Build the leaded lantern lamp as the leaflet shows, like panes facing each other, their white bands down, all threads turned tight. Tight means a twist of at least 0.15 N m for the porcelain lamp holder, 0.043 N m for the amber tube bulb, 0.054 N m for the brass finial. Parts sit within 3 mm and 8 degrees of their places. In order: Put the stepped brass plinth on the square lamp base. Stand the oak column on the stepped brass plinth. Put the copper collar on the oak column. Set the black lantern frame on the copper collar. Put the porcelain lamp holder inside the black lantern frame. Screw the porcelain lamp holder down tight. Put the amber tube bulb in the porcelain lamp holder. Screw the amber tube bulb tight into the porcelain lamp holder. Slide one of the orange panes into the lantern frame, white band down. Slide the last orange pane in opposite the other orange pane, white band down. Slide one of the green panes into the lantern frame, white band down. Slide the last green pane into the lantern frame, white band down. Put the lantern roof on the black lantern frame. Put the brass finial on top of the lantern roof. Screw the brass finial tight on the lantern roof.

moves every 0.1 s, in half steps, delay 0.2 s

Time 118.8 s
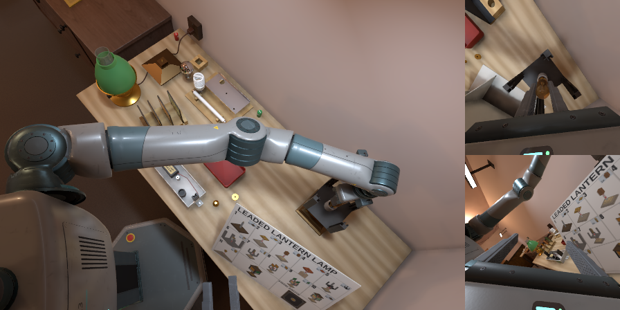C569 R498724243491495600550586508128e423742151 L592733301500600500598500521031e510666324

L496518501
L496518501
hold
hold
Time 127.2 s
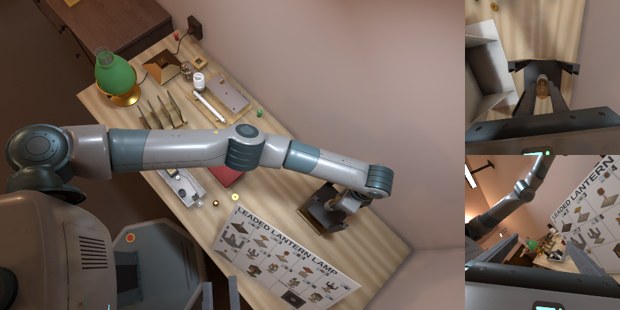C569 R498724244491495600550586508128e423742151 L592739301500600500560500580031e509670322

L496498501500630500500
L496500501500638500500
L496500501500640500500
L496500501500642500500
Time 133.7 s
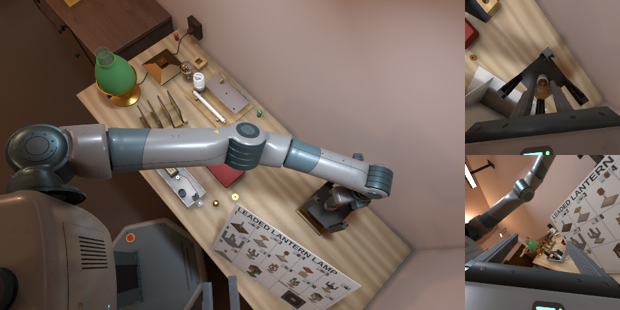C569 R498724243491495600550586508128e423742151 L592740301500600500596500529042e510668323

L496498501500448500500
hold
L497498501500494500487
L497498501500500500500
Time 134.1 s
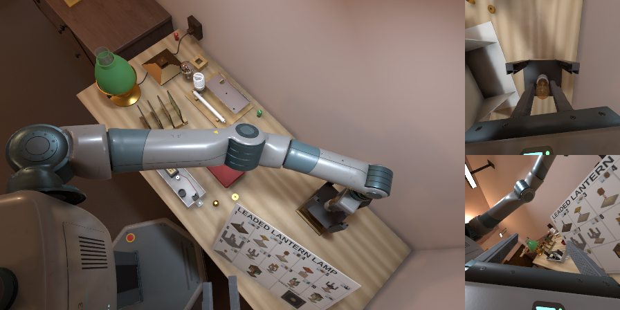C569 R498724243491495600550586508128e423742151 L592740301500600500562500579042e510669322

hold
hold
L496496501501508498500
L496496501501544498500
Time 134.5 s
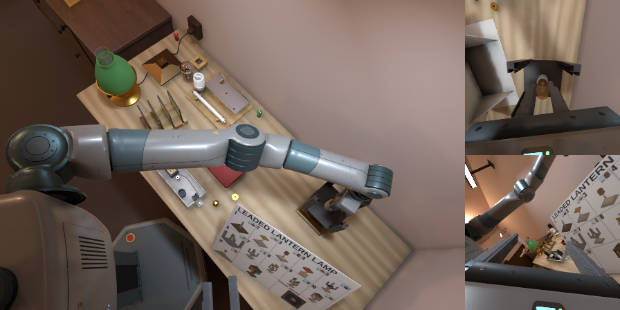C569 R498724243491495600550586508128e423742151 L592740301500600500560500580031e510669322

L496498501500586500500
L496498501500616500500
L496498501500630500500
L496498499500634500500
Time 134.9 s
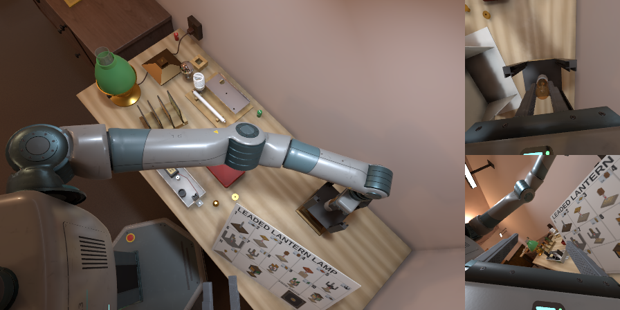C569 R498724244491495600550586508128e423742151 L592740301500600500576500565031e510669323

L496498501500636500500
L496498501500636500500
L496498501500636500500
L496498501500636500500
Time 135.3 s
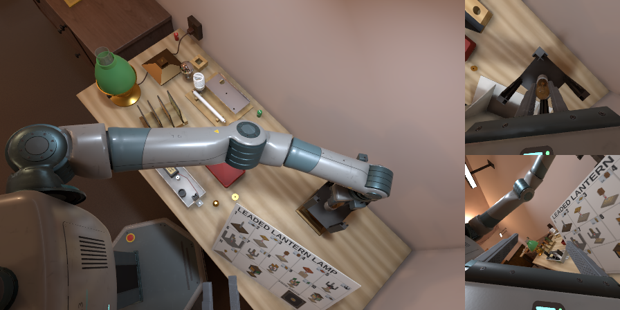C569 R498724244491495600550586508128e423742151 L592740301500600500600500495031e510667323

L496498501500636500500
L496498501500634500500
L496498501500634500500e500500492
L496498501500634500500
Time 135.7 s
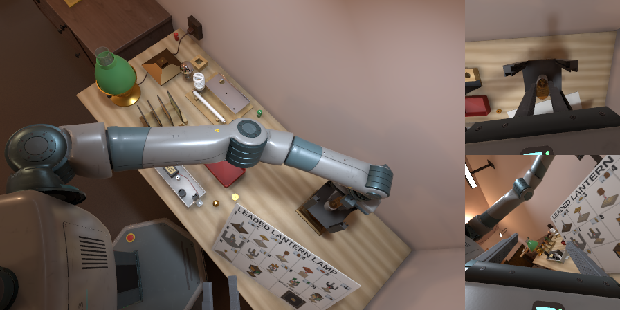C569 R498724244491495600550586508128e423742151 L593740301500600500566500425031e510666324

L496498501500636500500
L496498501500636500500
L496498501500636500500
L496498501500636500500
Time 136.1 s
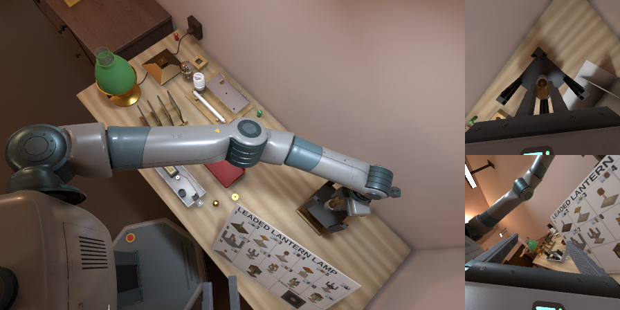C569 R498724243491495600550586508128e423742151 L593740301500600500493500400031e510666324

L496498501500636500500
L496498501500636500500
L496498501500636500500
L496498501500634500500
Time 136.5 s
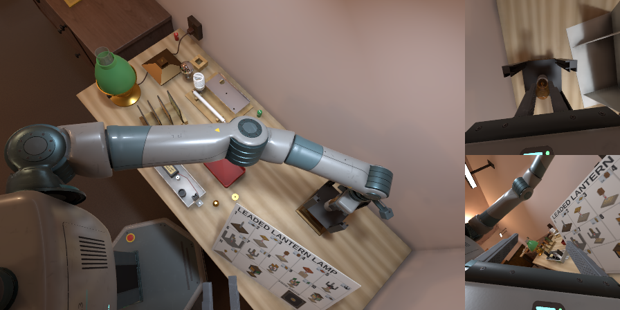C569 R498724243491495600550586508128e423742151 L593740301500600500424500435031e510665324

L496498501500634500500
L496498501500636500500
L496498501500636500500
L496498501500636500500
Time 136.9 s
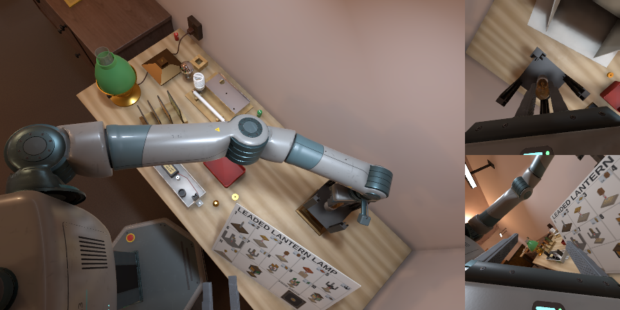C569 R498724243491495600550586508128e423742151 L592740301500600500400500508031e511663325

L496498501500632500500
L496498501500614500500
L497498501500592500497
L497498501500566500500
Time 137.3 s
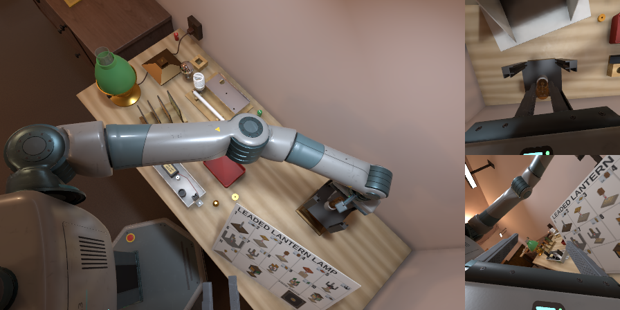C569 R498724244491495600550586508128e423742151 L592740301500600500436500577032e511662325

L497498501500548500500
L496498501500534500500
L496498501500524500500
L496498501500516500500
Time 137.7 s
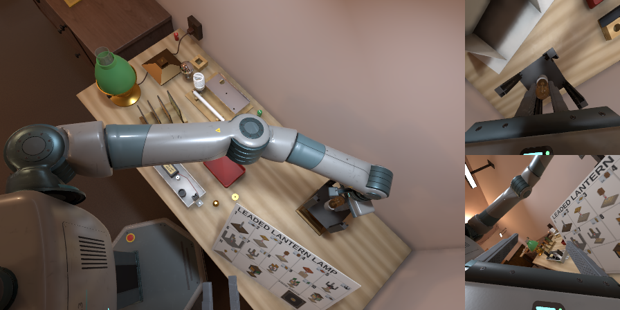C569 R498724244491495600550586508128e423742152 L592740301500600500475500597032e511662324

hold
hold
hold
hold
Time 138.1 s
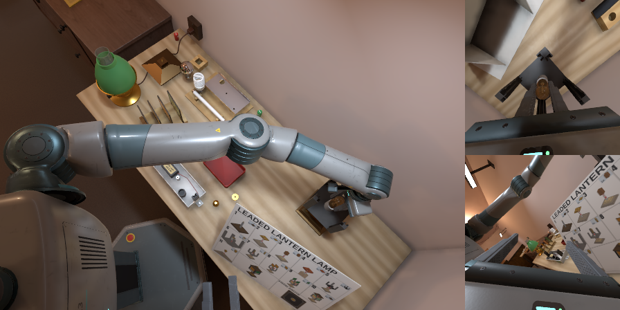C569 R498724244491495600550586508128e423742152 L592740301499600500486500599031e511662324

L497498501501500498515
hold
hold
hold
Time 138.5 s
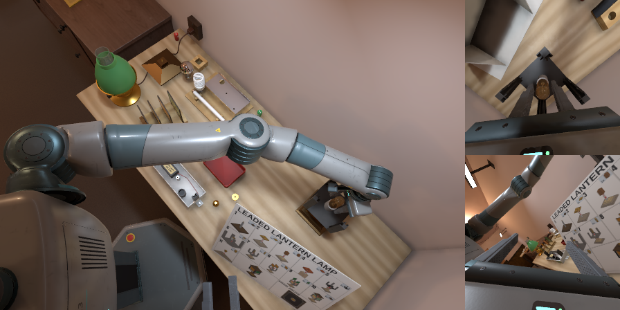C569 R498724243491495600550586508128e423742152 L592740301500600500486500599046e511662324

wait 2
L496468501500488500500
L496438501500472500500
L496408501500450500500
L496396501498434499500e507458511
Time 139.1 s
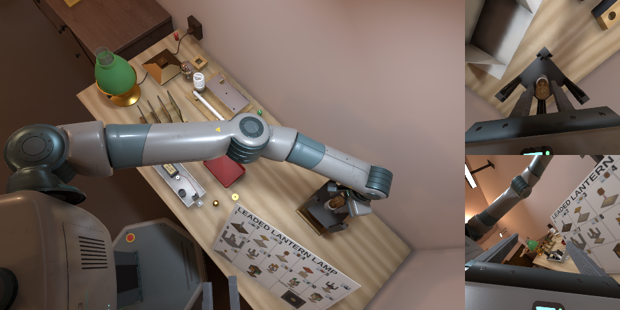C569 R498724243491495600550586508128e423742151 L592740301500600500485500599046e511661325

L496394501498414499500
L495398503500398500500
L484412510499388502500
L473424521500384500500
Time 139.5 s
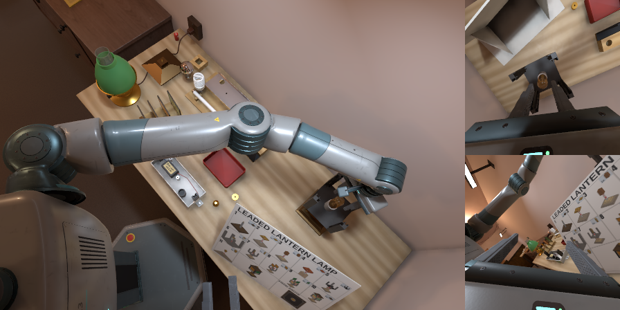C569 R498724243491495600550586508128e423741151 L593724301500600500452500588046e511654329

L450448539500384500500
L431468554500384500500
L409488570497384501500
L396500579498384499500
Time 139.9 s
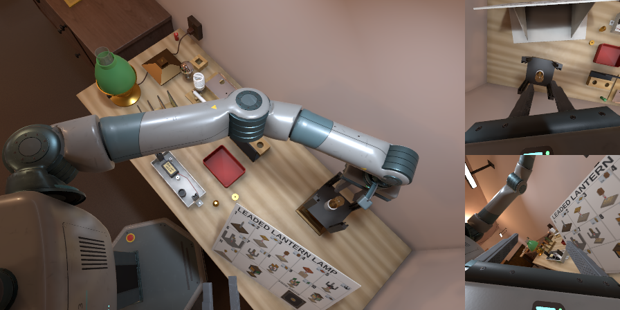C569 R498724243491495600550586509128e423741152 L589711304500600501408500540046e510649336

L386508584497382501500e426546626
L382512583497382501500
L382514585499382502500
L384512585499382502500e410514608
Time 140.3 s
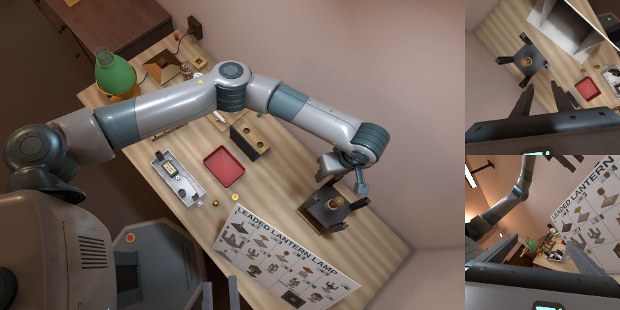C569 R498724244491495600550586508128e423741152 L573710316501600500404501473046e499654358

L384512585499382502500e402502606
L382514583499382502500
L382514583499382502500
L382514583497382501500
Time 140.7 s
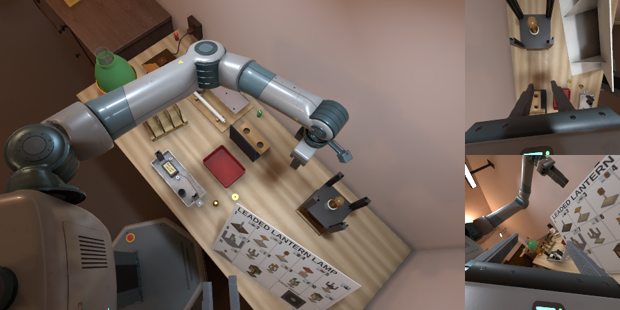C569 R498724244491495600550586508128e423742151 L554712331501600500443501418046e484658377

L384512584497382501500
L384512584499382502500
L387512582499382502500
L385512582499384502500
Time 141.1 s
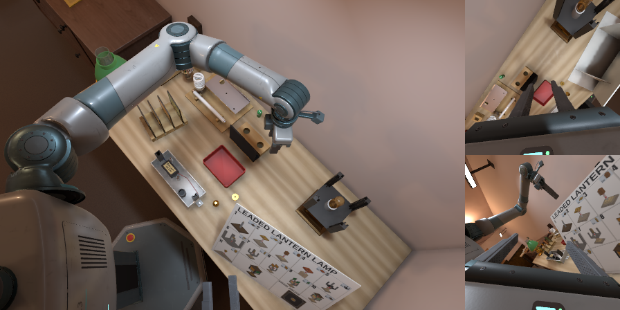C569 R498724244491496600550586508128e423742152 L535714345501600500508500400046e465660392

L385510582499396502500
L388510578499416502500
L420506557499446502500
L455502530
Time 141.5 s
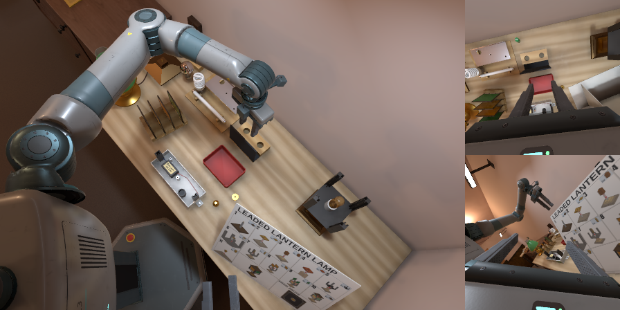C569 R498724244491496600550586508128e423742152 L516716359501600500569499427046e443660403

hold
hold
hold
hold
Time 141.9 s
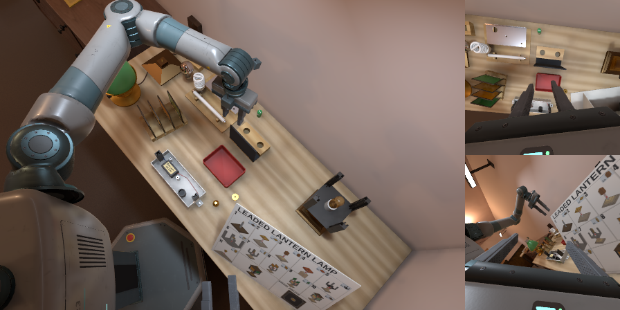C569 R497724244491496600551586508128e423742152 L506717367500600500584500445046e431658407

hold
hold
L499498496
hold
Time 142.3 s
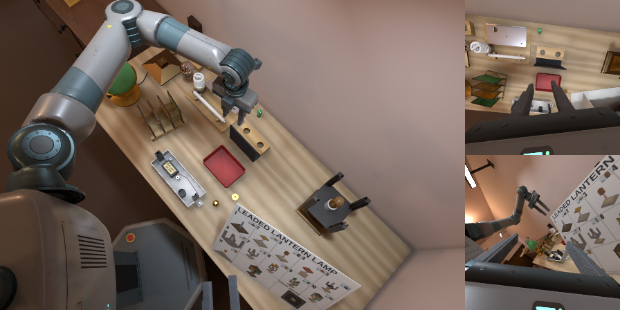C569 R498724244491496600550586508128e423742152 L506717367500600500584500445046e431658407

hold
hold
hold
R499494497 L497494497e502490501
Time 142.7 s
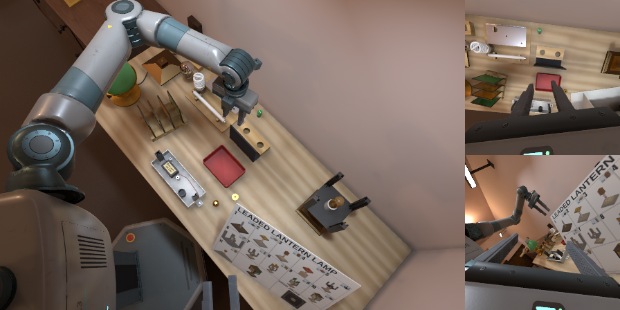C569 R498724244491496600550586508128e423742152 L506718367500600500584500445046e431658406

R499482497e501486503 L499482497e502480501
R499464497e501468503 L499464497e502464501
R499448497e503454503 L499446497e504452499
R497438497e504446499 L499436497e504444499
R497438497e504446499 L497434497e504444499
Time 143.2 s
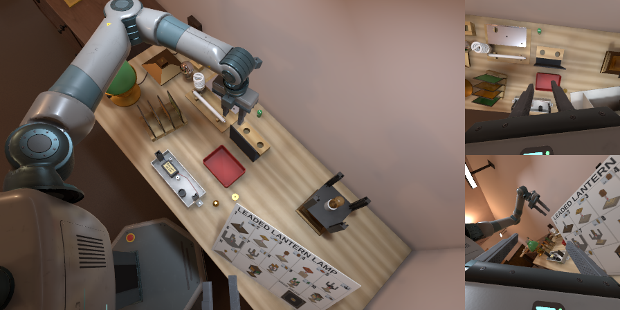C569 R498721244491496600550586508128e423740152 L506715366500600500584500445046e431655407

R499446497e502448501 L497442497e503448499
R499462497e499452504 L499460497e503456499
hold
L499492497
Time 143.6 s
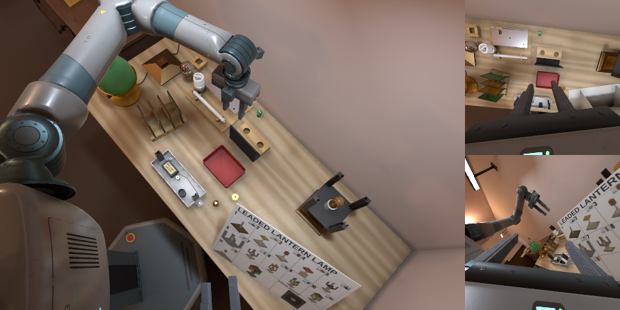C569 R497711244491496600550586508128e424730152 L506705366500600500584500445046e432645407

hold
hold
B501498504
B505489516
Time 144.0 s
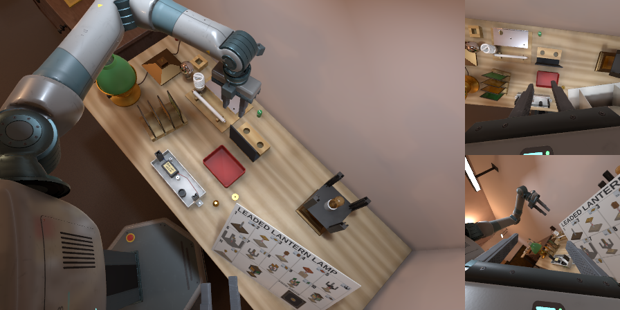C569 R498709244491496600550586508128e423727152 L506703366500600500584500445046e431642407

B510477534
B515468549
B517463557
B518462558
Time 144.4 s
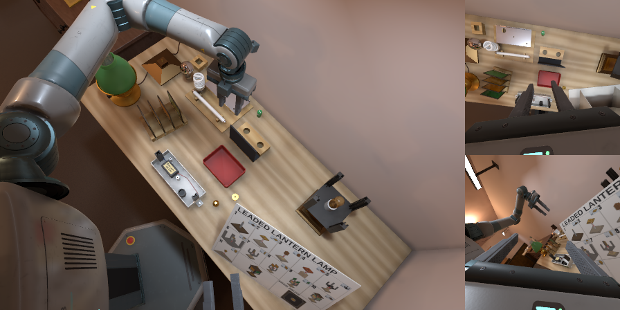C569 R500708246486496599550586511128e431727149 L501703368500600499586500450046e426642404

B515466552
B511475539
R493496505 B506488521
hold
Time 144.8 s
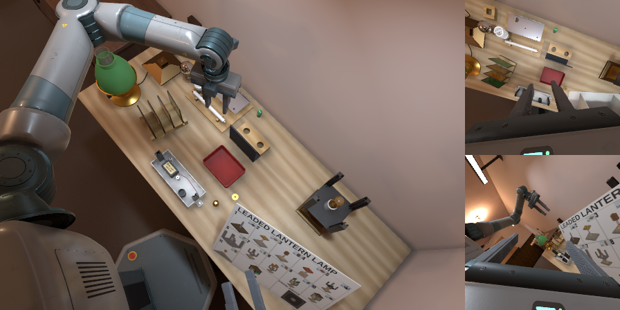C569 R510709246469495595547586519128e458727141 L491702368500600500594500465046e409642391

hold
hold
hold
hold
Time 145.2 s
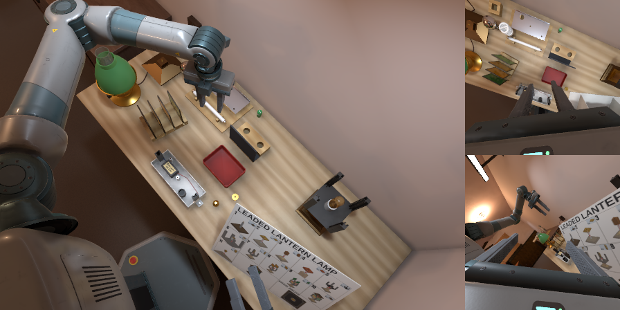C569 R511709249466496594547586521128e463727141 L488702369500600500595500468046e405642389

hold
hold
hold
L496500500501498498478
